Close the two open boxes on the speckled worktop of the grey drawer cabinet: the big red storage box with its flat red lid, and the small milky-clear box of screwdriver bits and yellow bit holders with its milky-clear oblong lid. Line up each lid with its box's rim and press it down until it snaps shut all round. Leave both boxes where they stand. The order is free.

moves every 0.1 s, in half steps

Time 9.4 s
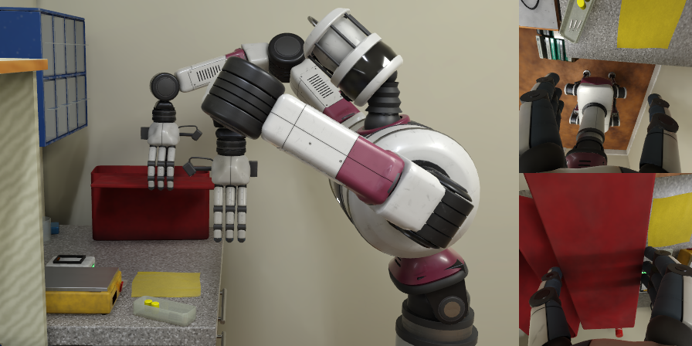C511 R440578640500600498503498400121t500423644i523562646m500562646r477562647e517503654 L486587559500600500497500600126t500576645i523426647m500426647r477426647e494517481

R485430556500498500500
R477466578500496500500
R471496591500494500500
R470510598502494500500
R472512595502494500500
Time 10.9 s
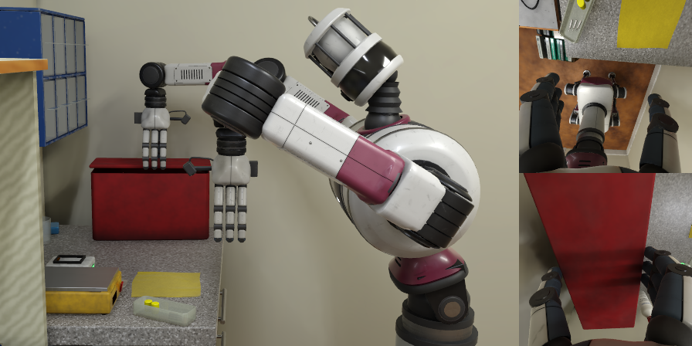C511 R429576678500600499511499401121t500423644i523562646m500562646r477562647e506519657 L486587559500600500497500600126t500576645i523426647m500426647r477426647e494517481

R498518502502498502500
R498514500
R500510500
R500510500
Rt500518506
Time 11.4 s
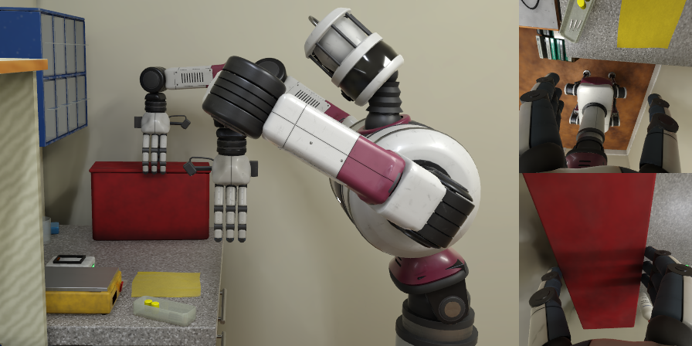C511 R429578678499600500512500401122t500423644i523562646m500562646r477562647e506519658 L487587559500600500497500600126t500576645i523426647m500426647r477426647e494517481

hold
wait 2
R500502502t500528508i500486502m500486502r500486502
R500496500t500534508i500483502m500483502r500484502
Rt500535508i500482502m500482502r500482502
R502498498
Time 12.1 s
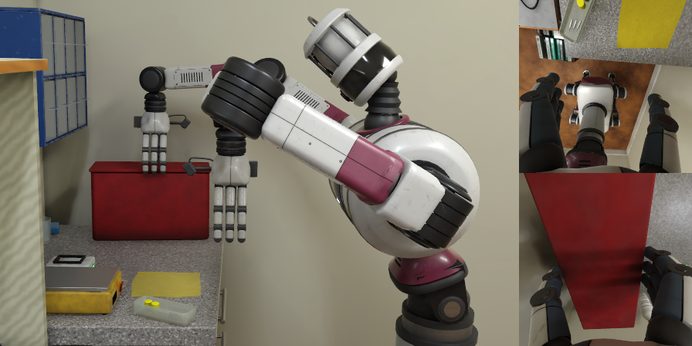C511 R429578678499600500512500401121t500424645i523562646m500562646r477562647e506519658 L486587559500600500497500600126t500576645i523426647m500426647r477426647e493517481

R502500498
R500506498
R500514498
R500520500
R500528500
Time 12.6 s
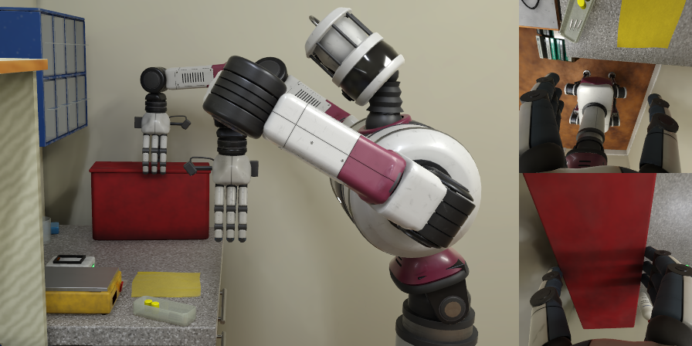C511 R429579677498600500512500401121t500424644i523562646m500562646r477562647e507519658 L487587559500600500497500600126t500576645i523426647m500426647r477426647e494517481

R500532500t500533508
R500534500t500536508i500481502m500481502r500481502
R500538502
R498538502497502496500
R498534502
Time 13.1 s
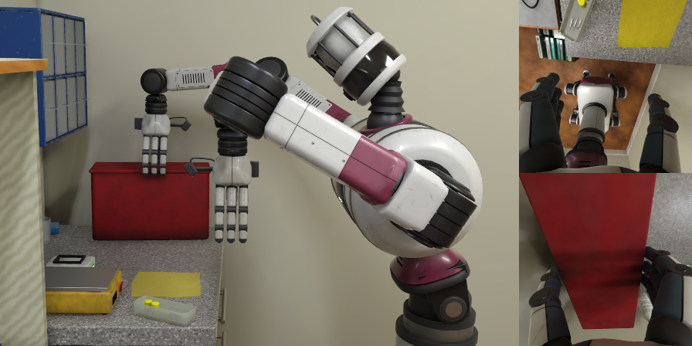C511 R429579677498600501511501401121t500422643i523560646m500560646r477561646e507519658 L487587559500600500497500600126t500576645i523426647m500426647r477426647e493517481

R498526502
R500516502
R500506502
R500496502
R500490502
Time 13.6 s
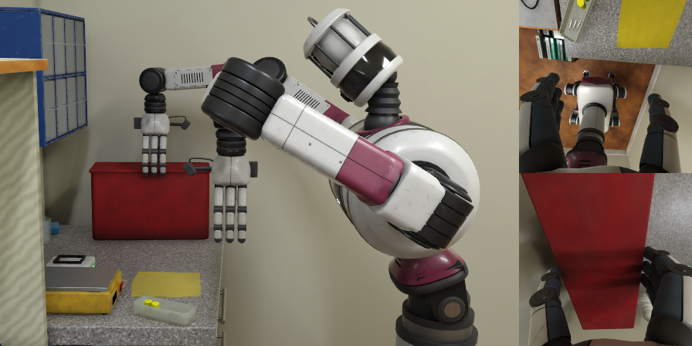C511 R429579677499600501511501401121t500422644i523560647m500560647r477560647e506519658 L486587559500600500497500600126t500576645i523426647m500426647r477426647e493518481

R500486502
hold
R502490498
hold
hold
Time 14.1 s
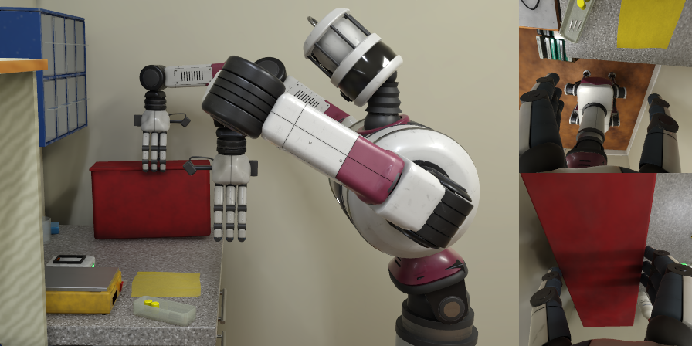C511 R429577677499600499511499401120t500423644i523561647m500561647r477561647e506519658 L486587559500600500497500600126t500576645i523426647m500426647r477426647e494517480

hold
hold
hold
hold
R500508500
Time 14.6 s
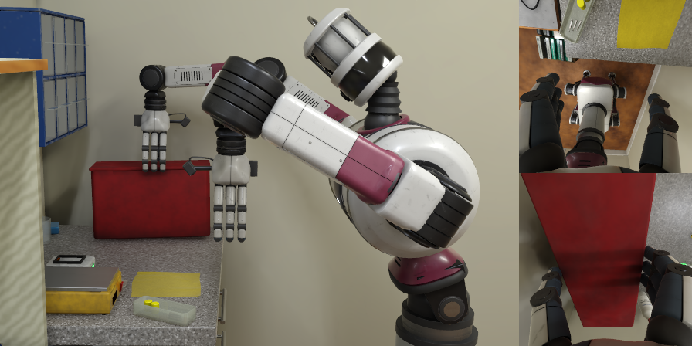C511 R429577677499600499511499401120t500423644i523561647m500561647r477561647e506519658 L486587559500600500497500600126t500576645i523426647m500426647r477426647e494517481

R500514500
R500512500
hold
hold
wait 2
R500506502t500518506i500491501m500491501r500491501
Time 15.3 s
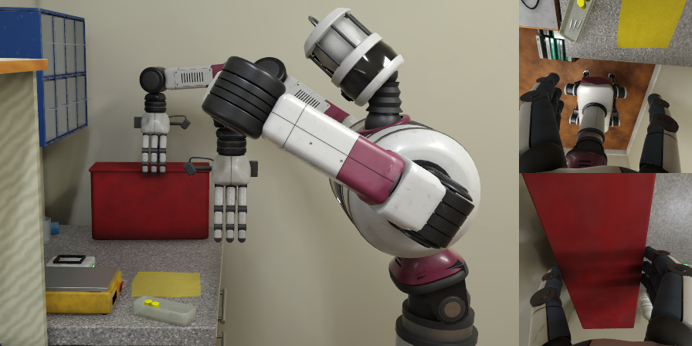C511 R429579677499600500511500401121t500423644i523561647m500561647r477561647e506519658 L486587559500600500497500600126t500576645i523426647m500426647r477426647e494517481

Rt500500501i500500501m500500501r500500501
Rt500498499i500501500m500501500r500501500
Rt500498499i500502500m500502500r500502500
Rt500497498i500503500m500503500r500503500
Rt500493496i500512500m500512500r500512500
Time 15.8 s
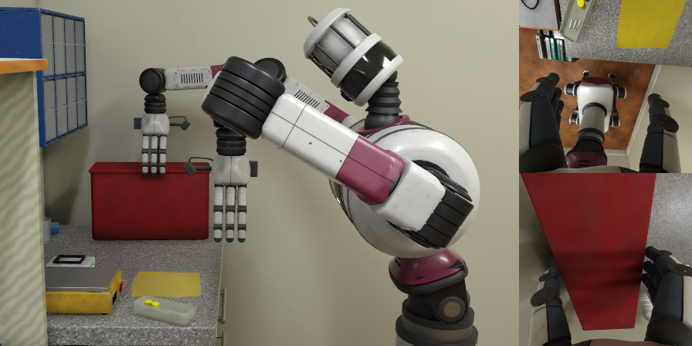C511 R429579677499600500511500401126t500419642i523565647m500565647r477565647e506519658 L486587559500600500497500600126t500576645i523426647m500426647r477426647e494517481

Rt500489492i500518495m500518495r500518495
Rt500494495i500515495
Rt500499499i500508496
Rt500504502
hold
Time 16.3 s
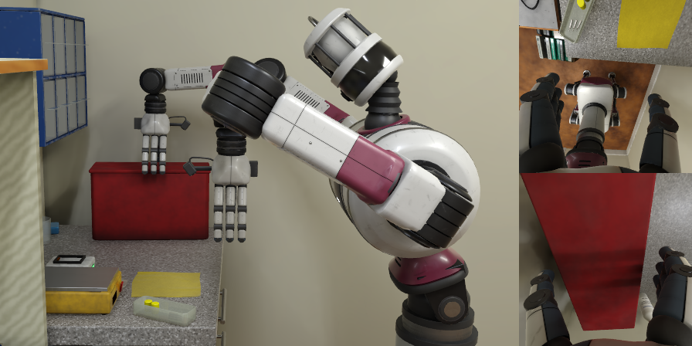C511 R429579677499600499511499401126t500414639i523582642m500582642r477582642e506519658 L486587559500600500497500600126t500576645i523426647m500426647r477426647e494517481

hold
R500490500
R500468500
R503454483
R508454456
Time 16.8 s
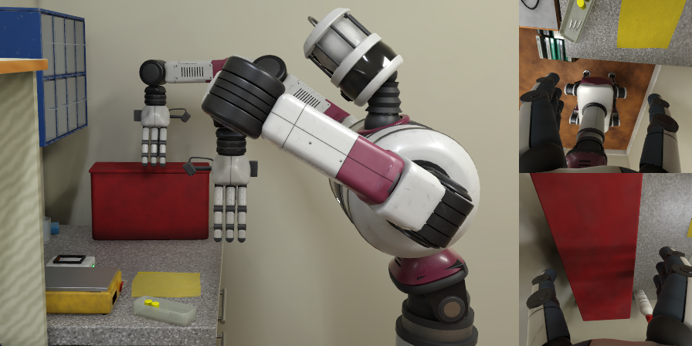C511 R429574676499600499511499401126t500416640i523582642m500582642r477582642e507517657 L486587559500600500497500600126t500576645i523426647m500426647r477426647e494517481

R512466428e521460492
R514482407500502500500e525460493
R516492395
R517496391500502498500
R518494393500504498500
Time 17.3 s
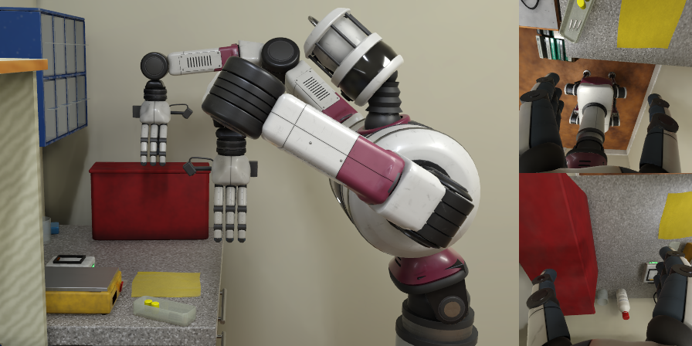C511 R433569649499600500509500400126t500416640i523582642m500582642r477582642e513506653 L486587559500600500497500600126t500576645i523426647m500426647r477426647e494517481

R516494397
R516496407
R513498420500502498500
R508498445
R503498475
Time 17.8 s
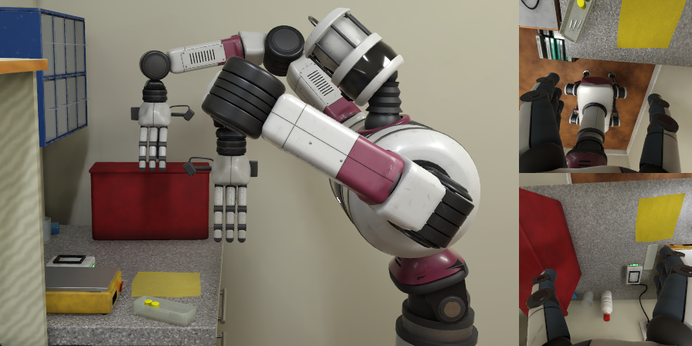C511 R437568630500600501507501400126t500416640i523582642m500582642r477582642e514499645 L486587559500600500497500600126t500576645i523426647m500426647r477426647e494517481

hold
R500500502
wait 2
Rt500501501i500503499m500499501r500504499
Rt500504503i500510495m500496503r500510495
Rt500506504i500512493m500494504r500516491
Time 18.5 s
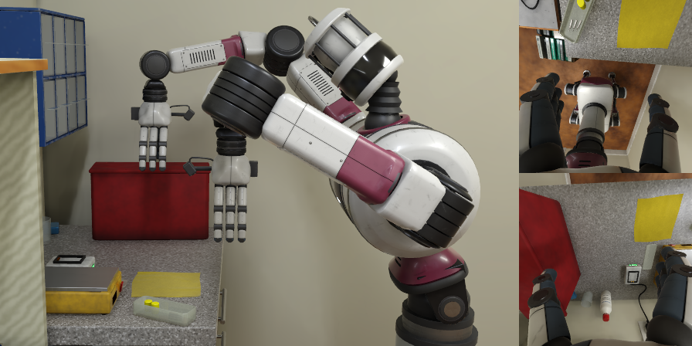C511 R437568629500600500507500400126t500416640i523584641m500582642r477585641e514499645 L486587559500600500497500600126t500576645i523426647m500426647r477426647e494517481

Rt500507504i500513491m500493504r500512492
Rr500510493
Ri500506496r500506495
Rt500502501
Ri500503498
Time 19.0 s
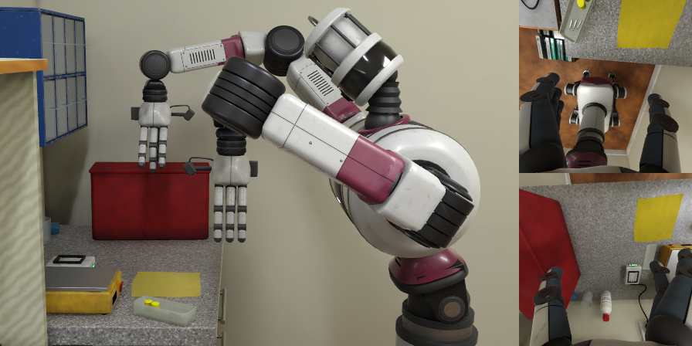C511 R437568629500600500507500400126t500424645i523600631m500574646r477603629e514499645 L486587559500600500497500600126t500576645i523426647m500426647r477426647e494517481

R500502498t500505500i500502498m500495500 L502500498
R491516487506500501500t500512500m500487500 L504500479
R483534475515500501500t500512500m500488500 L510500457
R473554458525502501500t500510500m500489500 L515500432
R470568449531502502500t500508500m500488500 L518500417
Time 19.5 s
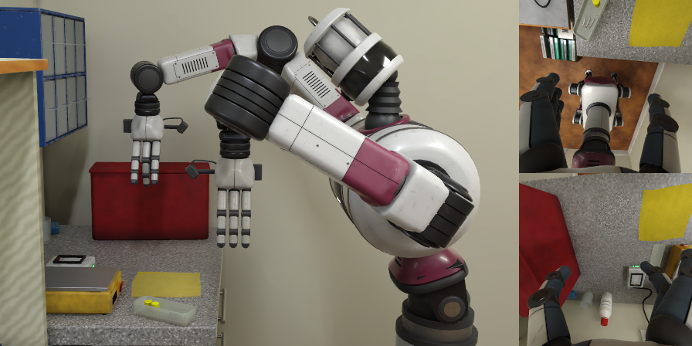C511 R433576624500599513506513401104t500437645i523602629m500559647r477603629e509500637 L489587548500600500497500600126t500576645i523426647m500426647r477426647e495517472

R464576444535502503500t500506500m500488500 L520500406
R462580440537502503500t500506500m500488500 L521500402
R461584438537502503500t500507499m500488496e436552390 L523500402
R462584440537502503500t500508499m500488491 L523500402
R467574447533502504500t500508499m500493493 L523500402
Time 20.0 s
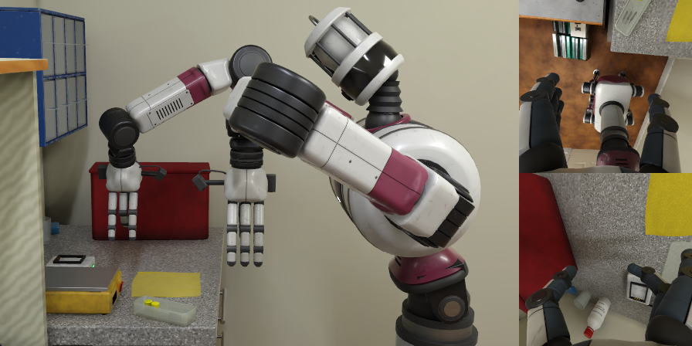C511 R423597609499589545504545411074t500447645i523602629m500539641r477603629e493511609 L495587523500600501497499600126t500576645i523426647m500426647r477426647e505518447

R473562456527502503500t500509499m500496493 L521500402
R477544468519502502500t500509496m500498496 L519498413
R486530478513500502500t500510492m500498497 L518498425
R494516491t500509490 L513500444
Rt500508498i500499502m500491497r500499501 L509500462
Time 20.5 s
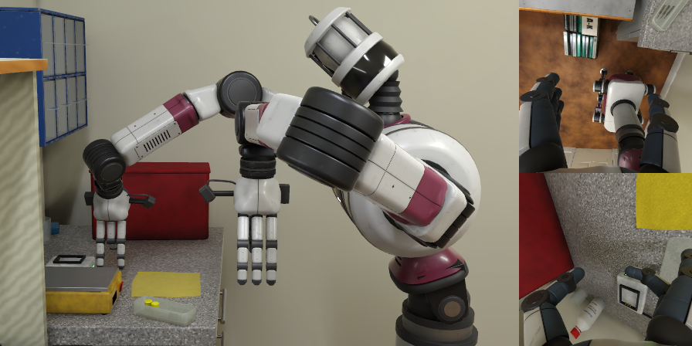C511 R419606602498582557503557418056t500461637i523602629m500535635r477603629e487524595 L500587503500600501497499600126t500576645i523426647m500426647r477426647e519524427

R498500500500500500500t500499502i500501500m500500499r500499500 L502500481
Rt500501497m500502500
Rt500504498i500498501m500496499r500499500
Rt500511497i500495504m500485496r500499501
Rt500499498i500502498m500502501r500504496
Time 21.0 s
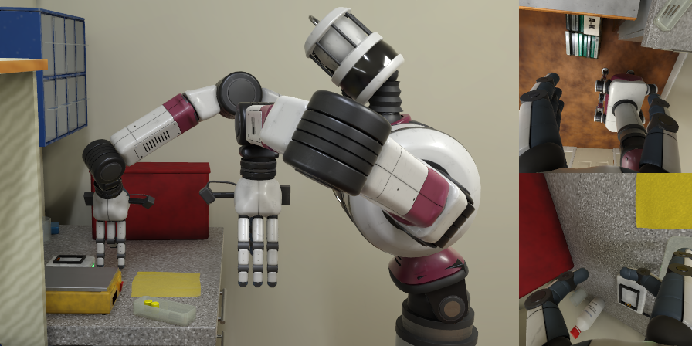C511 R419606602498582557503557418044t500466635i523598633m500528633r477598634e487524594 L500587501500600500497500600126t500576645i523426647m500426647r477426647e521525425

Ri500502498r500504496
Ri500506495 L500500500
R500500502i500503498r500504496
Ri500504496r500504496
R500500502
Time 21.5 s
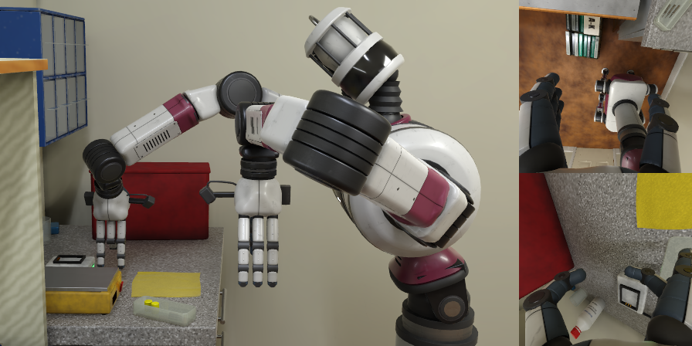C511 R419606603498582557503557418054t500463634i523601631m500535635r477597634e487524594 L500587501500600500497500600126t500576645i523426647m500426647r477426647e521525425

Ri500502498
hold
Rr500504496
R500508500
R500520500
R500532500502500500500
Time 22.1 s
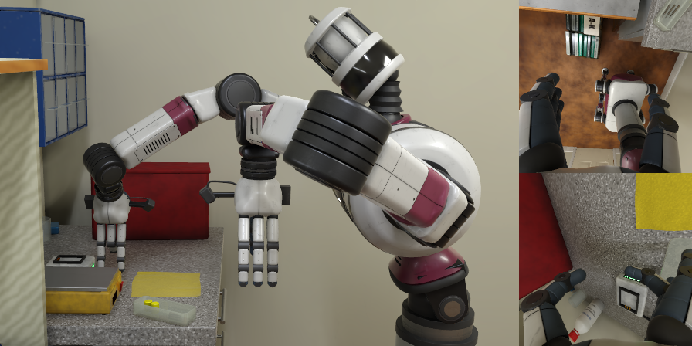C511 R419608603498582557503557418054t500463634i523603629m500535635r477597634e487525594 L500587501500600500497500600126t500576645i523426647m500426647r477426647e521525425

R500536500r500504497
R498532500
R500524500
R495514503500492502500r500504496
R485506507500478500500
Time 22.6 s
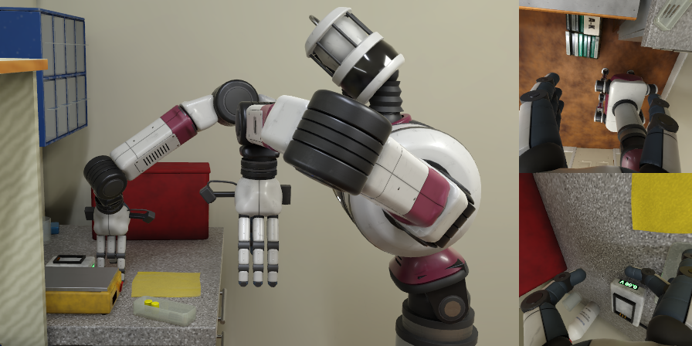C511 R418615603497582557504557418054t500463634i523603629m500535635r477599632e486528594 L500587501500600500497500600126t500576645i523426647m500426647r477426647e521525425

R480506512502468500500r500504496
R476504515502464500500
R478504514502462500500i500498502r500505495
R478504514504462499500
R478502512504462499500i500497503r500505495
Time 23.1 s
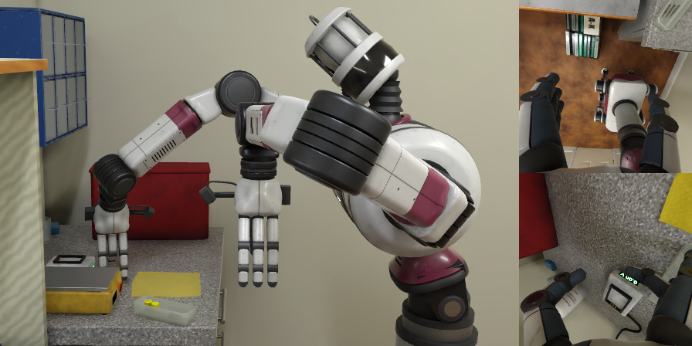C511 R411615606478582552531557424054t500463634i523605627m500535635r477600631e487524598 L500587501500600500497500600126t500576645i523426647m500426647r477426647e521525425

R480504512502462500500
R480504512502462502500i500496504r500505494e505484524
R482502512504462501500
R482502510504464501500r500505494
R484504509502464502500i500496504r500505494
